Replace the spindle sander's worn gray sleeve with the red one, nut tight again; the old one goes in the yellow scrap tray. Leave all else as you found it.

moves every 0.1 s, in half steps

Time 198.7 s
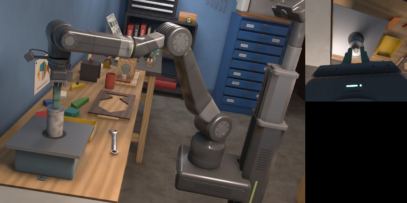C519 R438605509500600500472500596025e526542538

R501498502500590500500
R502498501499608502500
R504498501499608502500
R504498501500610500500
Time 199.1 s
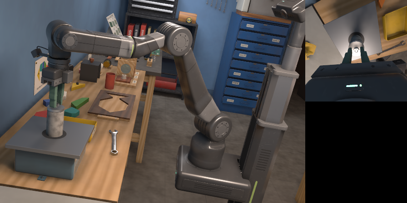C519 R438605509500600500541500591025e526542538

R501498502500610500500
R501498502500610500500
R503498503500610500500
R503498503498610499500
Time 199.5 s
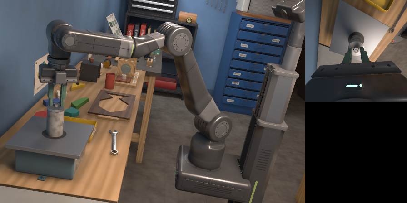C519 R438605509500600500594500533025e526542538

R502498501498610499500
R502498501500610500500
R502498501500610500500
R503498503500610500500
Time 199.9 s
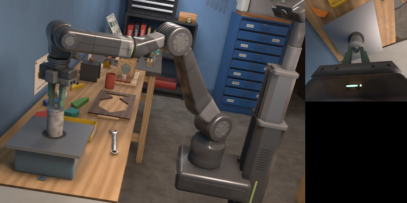C519 R438605509500600500589500455025e526542538

R503498503500610500500
R501498502500610500500
R502498501500610500500
R501498502500610500500
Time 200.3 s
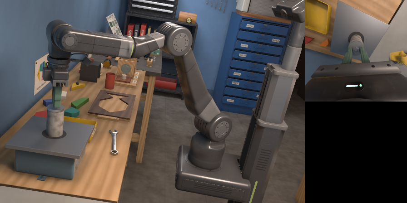C519 R438605509500600500539500408025e526542538

R501498502500610500500
R501498502498610499500
R504498501498610499500
R504498501500610500500
